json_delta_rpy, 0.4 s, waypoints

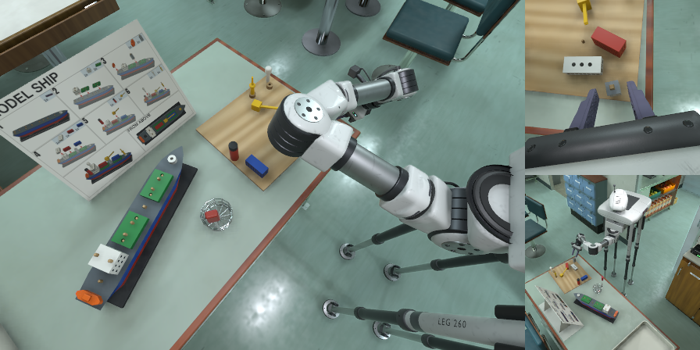R 531 -320 958, 58 -5 -82, -8 -100 1, 44. Base. Camera 556 268 1625, 13 -40 -91, -92 -38 3

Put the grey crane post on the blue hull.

{"arm": {"position": {"x": 15.6, "y": 1.1, "z": -40.8}, "rotation": {"roll": 0.5, "pitch": 0.2, "yaw": 0.0}}, "base": {"forward": 0.1, "left": 0.0, "turn_left": 0.0}}
